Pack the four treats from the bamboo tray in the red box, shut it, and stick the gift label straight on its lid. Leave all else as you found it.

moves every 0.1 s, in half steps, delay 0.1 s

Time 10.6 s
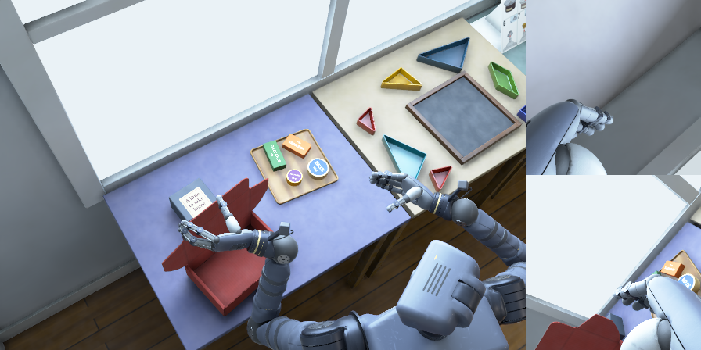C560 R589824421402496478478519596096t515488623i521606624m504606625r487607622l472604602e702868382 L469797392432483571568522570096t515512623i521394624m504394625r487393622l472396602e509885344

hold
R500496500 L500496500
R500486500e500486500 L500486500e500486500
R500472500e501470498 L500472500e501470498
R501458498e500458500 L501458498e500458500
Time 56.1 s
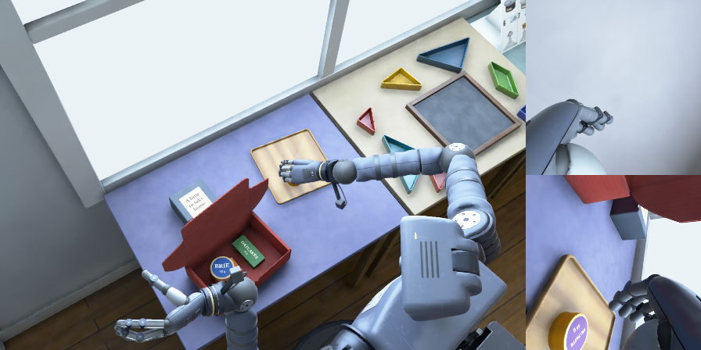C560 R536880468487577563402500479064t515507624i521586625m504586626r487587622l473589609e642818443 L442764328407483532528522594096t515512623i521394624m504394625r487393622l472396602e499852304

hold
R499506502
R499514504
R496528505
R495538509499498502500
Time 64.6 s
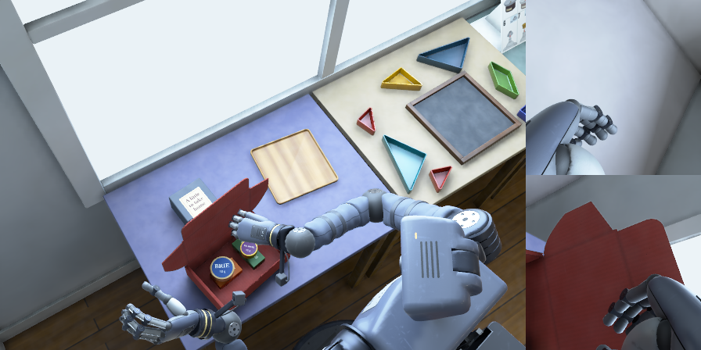C560 R495840400483585549404474513020t515528624i521563625m504564625r487565622l472567609e586838417 L442775332422466552524561575062t515489625i521413626m504411625r488410622l472409609e508851265

R489410496483526520500i500502500m500501500e451476482 L497520501470516513500
R483418501481526519500e451460495 L497518501471518512500
R479426506482526517500i500501500e453444510 L497518501471518512500
R473436512482526517500e457436515 L497520501470520509500
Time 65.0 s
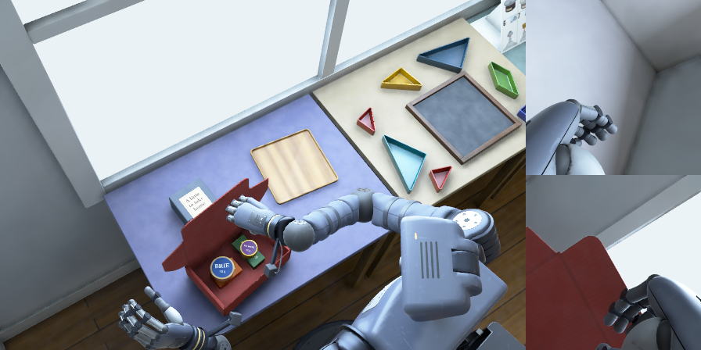C560 R492822399479589541413464535020t515529624i521564625m504564625r487565622l472567609e576832415 L442779333433472569525579557070t515496625i521411626m504411625r488410622l472409609e509842248

R465446518482526517500e463436515 L497520501469520505500
R456458526482528517500e468438515 L497518503470520501500
R450474530482528515500e473442512 L497518503471520499500
R450500532485524514500e482454511 L496518501470520496500
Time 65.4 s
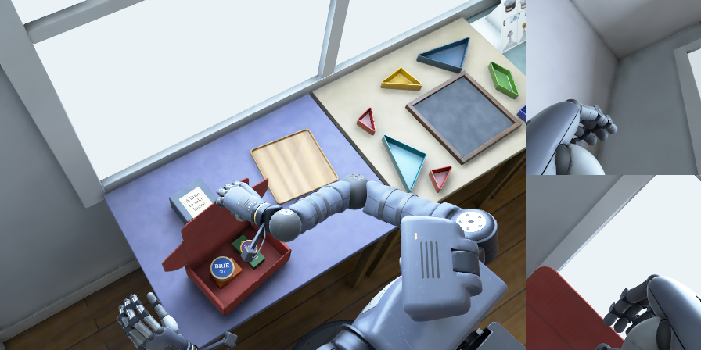C560 R483811403476591533428460557020t515529624i521564625m504564625r487565622l472567609e568818418 L441784334445487583529590533070t515496625i521411626m504411625r488410622l472409609e510829235

R455522529486520510500e491468510 L497518501470520494500
R472538520492512506500e502482513 L497518503471518493500
R491542508e510492516 L497516503473514493500
R501534503e510496514 L499512502478510495500
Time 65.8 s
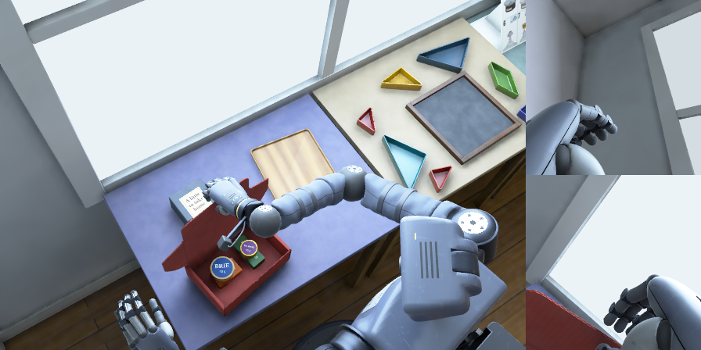C560 R475817408474592528438462568020t515529624i521564625m504564625r487565622l472567609e565811420 L441789335458509590536593508070t515496625i521411626m504411625r488410622l472409609e510817227

R503522499e507496511 L501506503487506496500e502488494
R501510498e503496505
R500504500 L500500500
L500500500500500500500
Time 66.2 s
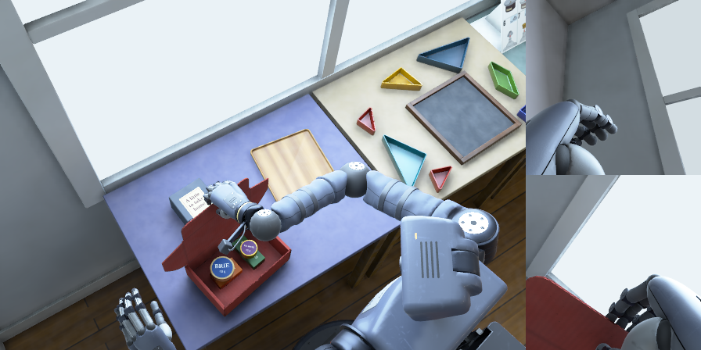C560 R475821408474592528438461568020t515529624i521564625m504564625r487565622l472567609e567810422 L441791335461517591539592499070t515496625i521411626m504411625r488410622l472409609e510814225

hold
Rt500504500i500497500m500497500r500495500l500496500
Rt500505500i500496500m500496500r500494500l500495500
Rm500496500r500494500l500495500
Rt500504500i500496500m500496500r500494500l500495500
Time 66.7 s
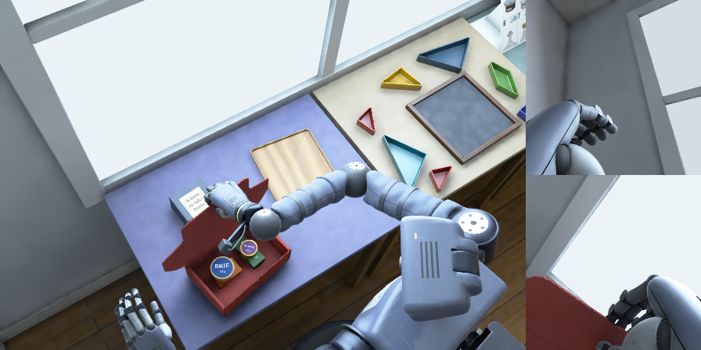C560 R475821408474592528438461568014t515533624i521561625m504561625r487560622l472563609e567810422 L441791335461518591539592499070t515496625i521411626m504411625r488410622l472409609e510814225

Rt500504500i500496500m500496500r500494500l501495500
Rt500504500i500496500m500496500r500494500l501495500
Rt500504500i500496500m500496500r500495500l500495500
Rt500499500i500496500m500496500r500498499l500501500
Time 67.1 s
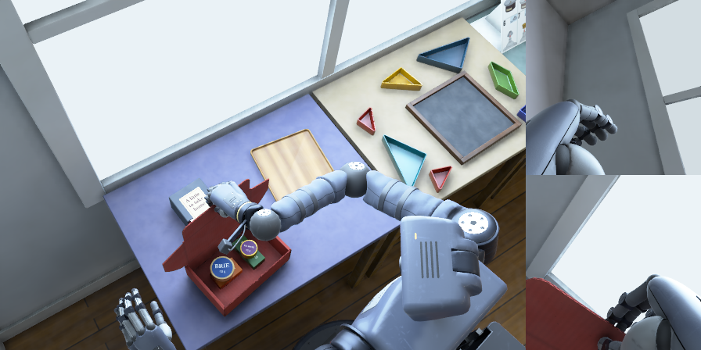C560 R475821408474592529437461568006t515536625i521557625m504557625r487554622l472558609e567810422 L441791335461517591539592499070t515496625i521411626m504411625r488410622l472409609e510814225

Ri500496500m500496500l500501500
Ri500495500m500495500
R500500500t500506499i500499500m500501500l500499500
Rt501512497i500498498m500500499
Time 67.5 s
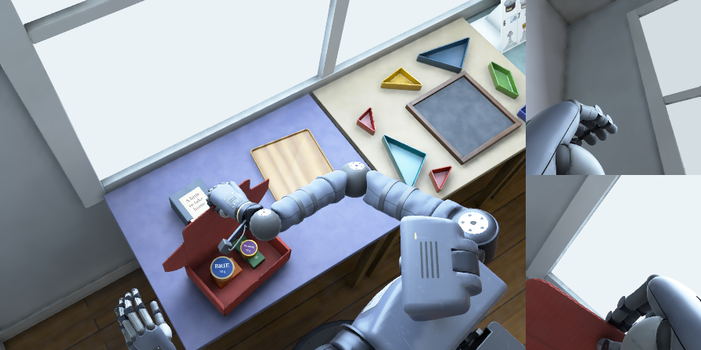C560 R475821408474592528437461568002t515535625i521552626m504552625r487553622l472558609e567810422 L441791335461517591539592499070t515496625i521411626m504411625r488410622l472409609e510814225

Rt501517495i500496497m500499498r501498499
Rt501515495i500494497r501497499l501498499
Rm500497498
Ri499493498m500497499
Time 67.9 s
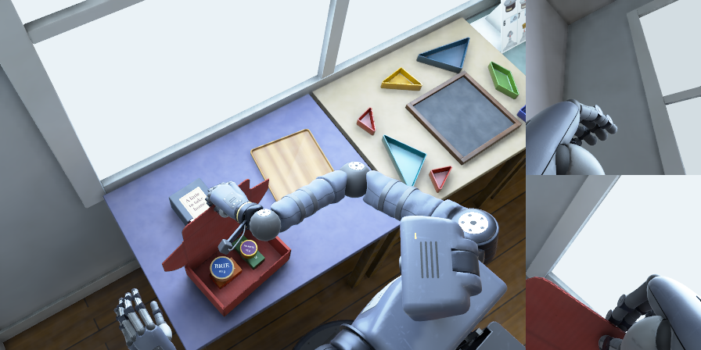C560 R475821408474592528437462568000t515539624i521553625m504553624r488554622l473558609e567810422 L441791335461517591539592499070t515496625i521411626m504411625r488410622l472409609e510814225

Rl500499500
hold
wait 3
R505500497503500505500
R509502492508500509500
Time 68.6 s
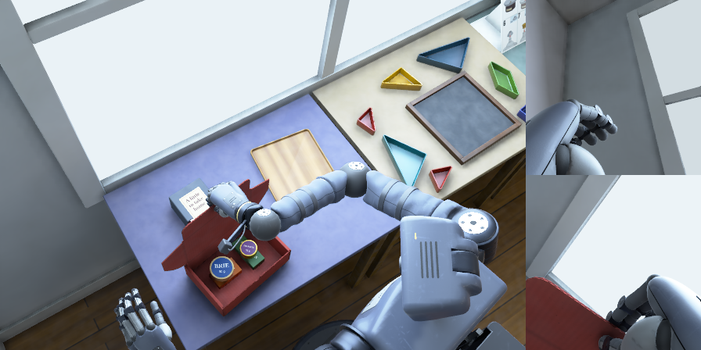C560 R475821408474592528437461568000t515538624i521553625m504553625r488554622l472558609e567810422 L441791335461517591539592499070t515496625i521411626m504411625r488410622l472409609e510814225

R515502486517500514500
R519506481523502520500
R517510480525502525500
R514514483527500526500
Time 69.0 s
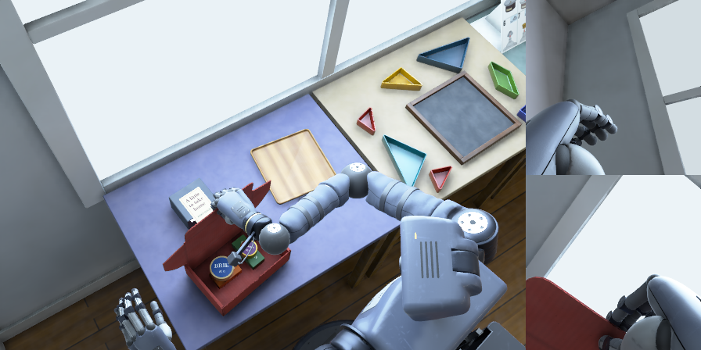C560 R478821405463584540443445562000t515538624i521553625m504553625r488554622l472558610e569812423 L441791335461517591539592499070t515496625i521411626m504411625r488410622l472409609e510814225

R508524490526500523500e510514501 L500500500
R503532497524502523500e509514499
R497544503521502519500e508520496
R493554508518502516500e508524494
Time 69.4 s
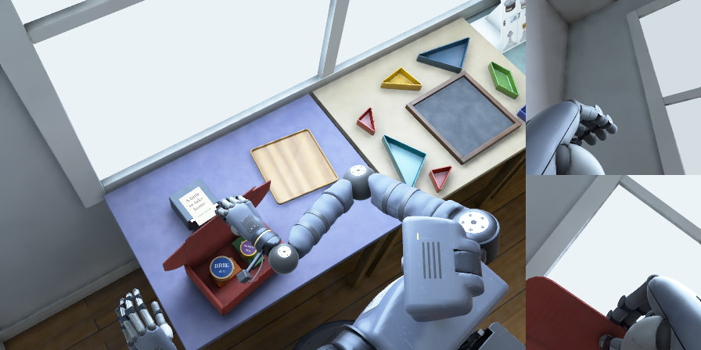C560 R480823403449566555455425549000t515540624i521554626m504554625r488555622l472560610e571815423 L442790335461517591538592499070t515496625i521411626m504411625r488410622l472409609e510813225

R491558510517500514500
R491556510517500514500t502510497i500491496m501495498r500495498
R496552505515500513500
R497546501513500513500
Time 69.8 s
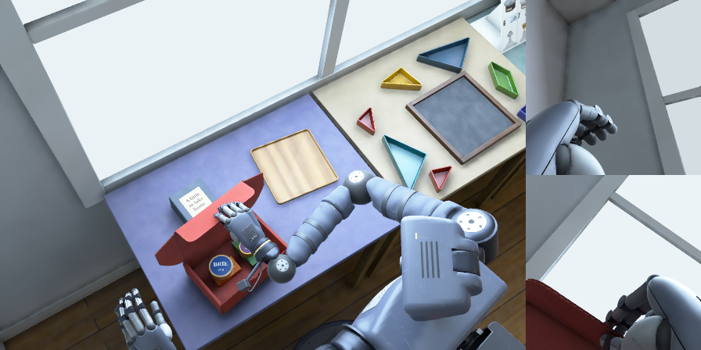C560 R478832405442552563465415538000t515540624i521554625m504554625r487553622l473557609e572820422 L441791335461518591539592499070t515496625i521411626m504411625r488410622l472409609e510814225

R498534499510500509500
R497524501506500506500
R497516501
hold
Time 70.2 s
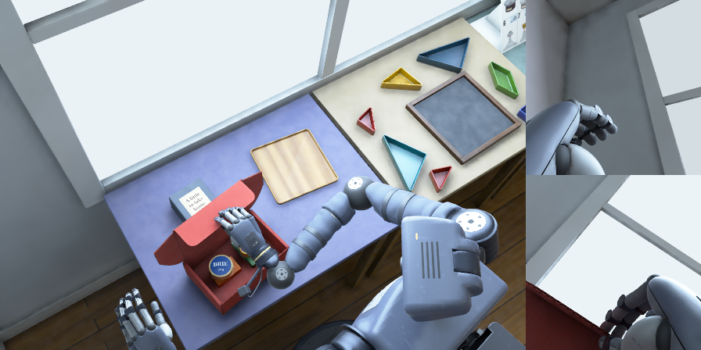C560 R478837404438543566471410532000t515539625i522553625m504554625r487553621l473557609e573823420 L441790335461517591539592499070t515496625i521411626m504411625r488410622l472409609e510814225

R497510501
hold
R497508501t502510497i499495498m500497499r501498499
R499498502t501503499i500498499m500499499r500499500 L497504503496502499500e500498500
R499488502t500499500i500501500m500501500r500501500l500501500 L495506503490504497500e499494497
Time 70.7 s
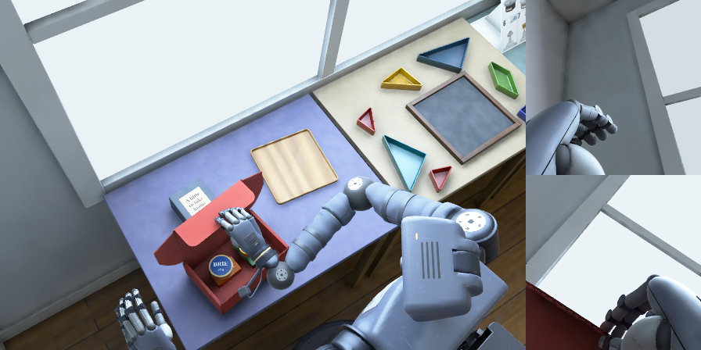C560 R478837404438543566471410531000t515538625i521554625m504554625r487553621l473557609e573823420 L441791335462518591539592498070t515496625i521411626m504411625r488410622l472409609e510813225

R497476503494500494500t500498500i500502500m500502500r500502500l500503500e496482511 L494510504482508492500
R497468501490500491500t500497500i500503500m500504500r500504500l500504500e494478511 L498516506475510488500
R503460497489502490500t500495500i500504500m500505500r500505500l500505500e495480509 L499518508469508486500
R512456489490502492500t500488500i500512501m500512501r500513500l500509500e496484507 L499518508467508485500
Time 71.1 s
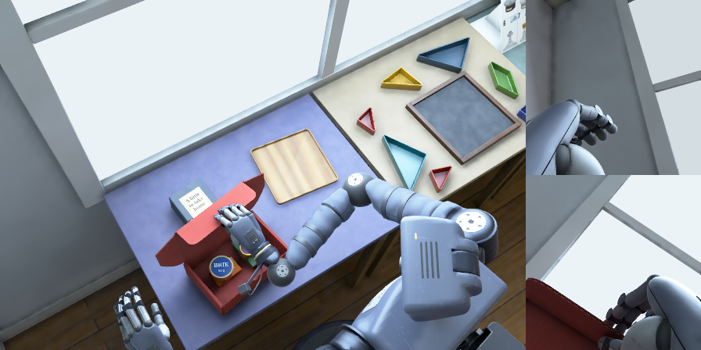C560 R478832404440547564468412535004t515537625i521556625m504556625r487555621l473559609e573820421 L441793336468530590543589485070t515496625i521411626m504411625r488410622l472409609e509808223

R523456480492500493500t500482500i500520501m500519501r500516500l498516500e496486505 L499518508470506482500
R535460476490502497500t500476499i500525500m500524500r500520501l499522500e501496504 L499524510473504479500
R554472484484504505500t500478500i500522500m500519500r500522500l499520500e521528501 L497524510479500474500
R569486495477506512500m500514500r500518500l501512500e544560495 L495528509483494469500e488554523
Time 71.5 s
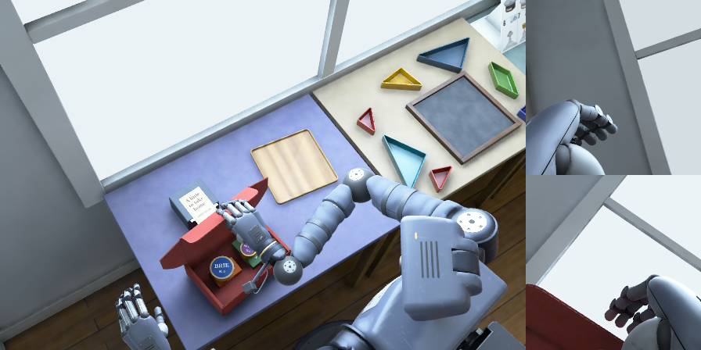C560 R483823400443555561464416541041t515519625i522575626m504575626r487572622l471576610e572818422 L441799337477553581553577464070t515496625i521411626m504411625r488410622l472409609e506800222

R577498508474510517500l502505500e560578490 L497526510483488469500e487558527
R577506517472510520500l501503499e568582484 L499524508481484473500
R568512524472510520500l500503499e573578477 L499524508478480476500
R557516531472512520500i499501500e569562483 L499526510477478480500
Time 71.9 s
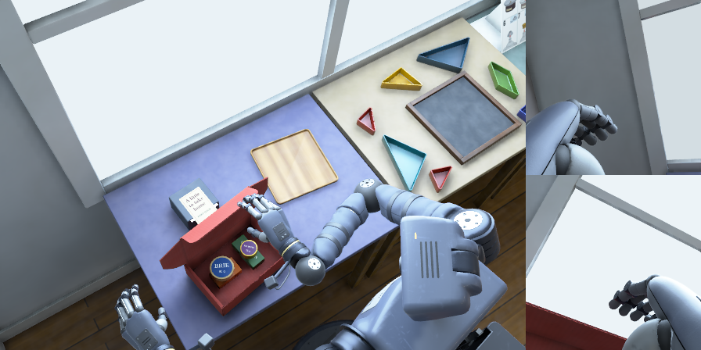C560 R499822401439559553476423559069t515504625i522588626m504589626r487589622l473588609e584833421 L440805339485568572571558460071t515496625i521411626m504411625r488410622l472409609e502809227

R547520536472512520500 L500526513478476482500
R541524543472510520500e564538491 L501530515482476484500
R535526547470510520500e568540484 L501542528495474482500
R533528549470510520500 L501554542509474480500
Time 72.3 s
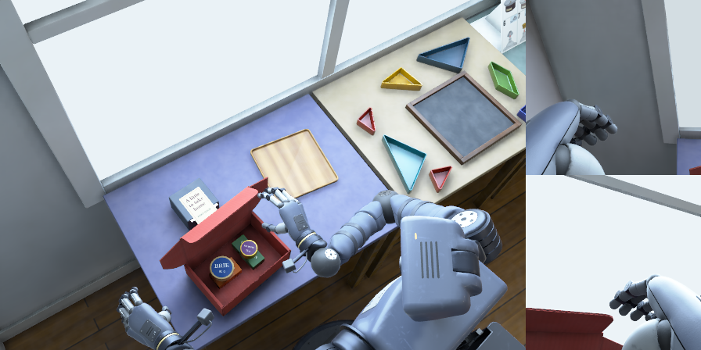C560 R509826408434560546492435575070t515504625i521589626m504589626r487590622l472592608e598844418 L440811341485580558585541466071t515496625i521411626m504411625r488410622l472409609e494806231

R531528548472510520500 L501560549518476478500
R528528549472510520500 L500560551521480480500
R525526546475510519500 L500554546523482482500
R522524541478508516500 L500548538522484484500e476516530
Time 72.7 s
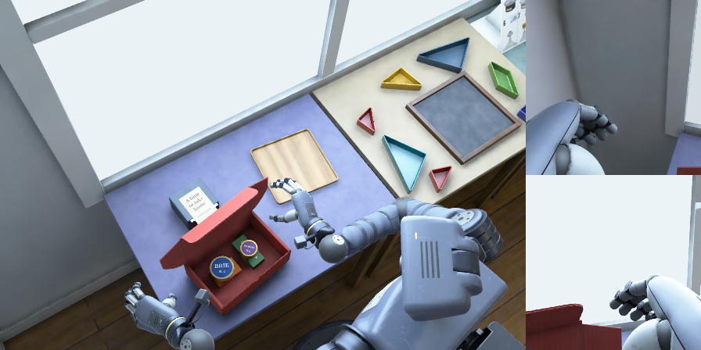C560 R516832418428559538507452588070t515504625i521589626m504589626r487590622l472592608e612849416 L440823351486576564594530485071t515496625i521411626m504411625r488410622l472409609e485800237

R519524538478508516500 L501548536520486483500e499580535
R516528541475508517500 L503556543523484482500e514622547
R508534547473510519500 L502560551525482481500
R496540549471510518500e520504496 L503562554525482481500
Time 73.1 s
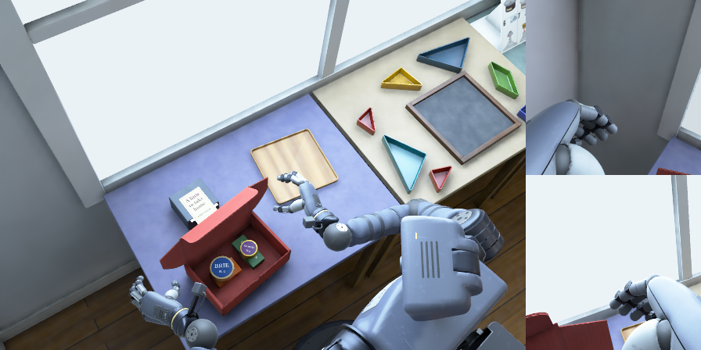C560 R520838427423555532517470594070t515504625i521589626m504589626r487590622l472592608e621850416 L440834360486566574598519501071t515496625i521411626m504411625r488410622l472409609e483814245

R483544547470510520500e508502494 L504560552525484481500
R469546544473510519500e492504491 L503558549525484483500
R465542537478508516500e483508488 L503550541522484484500
R470530526484506511500e484506491 L501536528514488488500
